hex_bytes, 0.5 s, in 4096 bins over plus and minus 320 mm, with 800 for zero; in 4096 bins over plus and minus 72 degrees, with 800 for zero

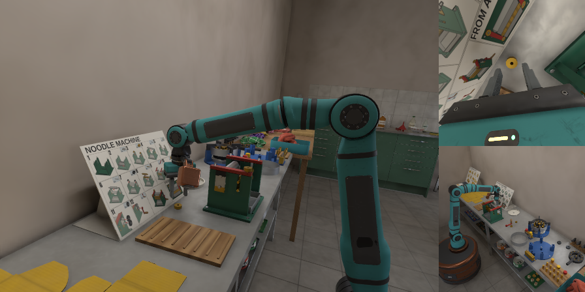R -123 391 898, 0 100 0, 89 0 45, 43. Base. Camera 455, 2 21 98, 100 -8 0

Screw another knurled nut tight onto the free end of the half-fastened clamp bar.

7F27FF8CA8008008009B8800800800
